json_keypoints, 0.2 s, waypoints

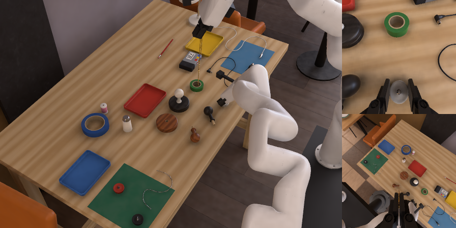R 565 -99 504, 35 29 -89, 64 -77 0, 2. L 535 -298 30, 49 -10 -86, -21 -98 0, 35. Camera 67 840 1293, 37 -56 -74, -85 -53 -2
{"right": {"points": [522.9, -133.5, 610.5, 558.2, -90.4, 503.7, 572.1, -107.2, 503.7]}, "left": {"points": [476.3, -285.6, 133.9, 529.6, -324.9, 30.1, 541.2, -270.9, 30.3]}}

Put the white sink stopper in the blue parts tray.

{"right": {"points": [523.0, -133.4, 610.5, 558.9, -91.1, 503.6, 571.6, -106.5, 503.6]}, "left": {"points": [476.1, -283.6, 139.2, 529.2, -321.4, 35.1, 540.2, -270.1, 35.3]}}
